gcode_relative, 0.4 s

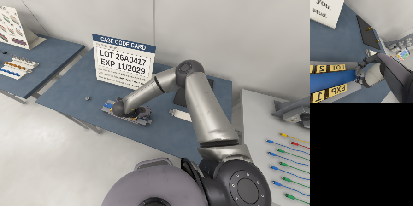R 401 -2 57, 1 1 -100, 23 -97 -1, 15, tips 2 21 103, 19 44 104, 8 54 105, -8 36 47. Base. Head -10 59. Camera 123 -10 646, 51 -9 -86, -18 -98 0

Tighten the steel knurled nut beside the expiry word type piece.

G91 G1 X-0.4 Y-0.5 Z-0.1 A-0.1 B-0.2 C-2.5 S0.0
M100 (thumb) -2.1 0.0 0.5
M100 (middle) 0.4 1.0 0.9
